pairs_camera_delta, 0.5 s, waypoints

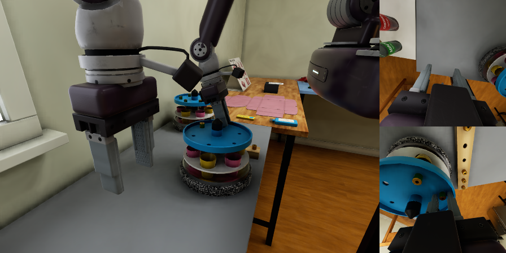R 109 -17 619, 32 92 22, 42 -35 84, 24. L -84 60 275, 1 93 38, 43 -34 83, 55. Base. Camera 370, -1 -93 -38

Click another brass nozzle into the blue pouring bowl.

R: position x=+52 y=-36 z=+23 rotation rx=+5.2 ry=-4.5 rz=+10.8 grip=+9 | L: position x=+0 y=+0 z=+0 | base forward=+0 left=+0 turn_left=+0.0
